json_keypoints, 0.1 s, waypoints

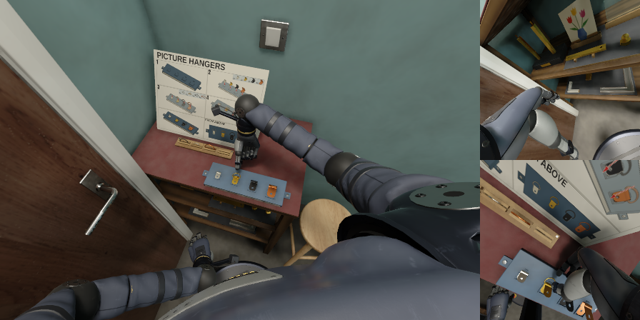R 471 -161 903, -59 45 -67, 48 -47 -74, 4, tips 15 33 125, 16 60 125, 7 44 74, -10 40 66, -22 39 59. L 291 45 641, 0 0 -100, -100 0 0, 96, tips 15 12 123, 21 -106 124, 4 -106 125, -13 -107 122, -28 -104 102. Base. Head -21 57. Camera 115 -26 1535, 50 -20 -84, -37 -93 0
{"right": {"points": [541.5, -214.5, 983.9, 464.7, -155.0, 912.4, 476.4, -166.6, 894.3], "thumb": [15.0, 32.6, 124.7], "index": [15.5, 60.3, 125.1], "middle": [6.5, 43.7, 73.9], "ring": [-9.9, 40.2, 66.0], "little": [-21.5, 39.2, 59.2]}, "left": {"points": [291.0, 44.6, 760.8, 232.8, 44.5, 640.9, 348.8, 44.6, 640.7], "thumb": [15.1, 12.0, 123.1], "index": [21.1, -105.7, 124.2], "middle": [4.0, -106.2, 125.3], "ring": [-12.5, -106.9, 121.5], "little": [-28.1, -104.4, 102.2]}, "base": [0.0, 0.0, 0.000], "head": [-0.375, 1.003]}

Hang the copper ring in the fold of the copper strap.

{"right": {"points": [559.6, -198.7, 1019.7, 494.5, -148.4, 931.6, 508.3, -161.1, 917.3], "thumb": [15.1, 32.7, 123.8], "index": [15.4, 60.4, 125.1], "middle": [6.7, 43.7, 73.7], "ring": [-9.9, 40.3, 65.5], "little": [-20.7, 39.2, 58.8]}, "left": {"points": [290.7, 45.3, 760.5, 232.5, 45.2, 640.6, 348.5, 45.3, 640.4]}, "base": [0.6, 0.0, 0.000], "head": [-0.359, 0.987]}
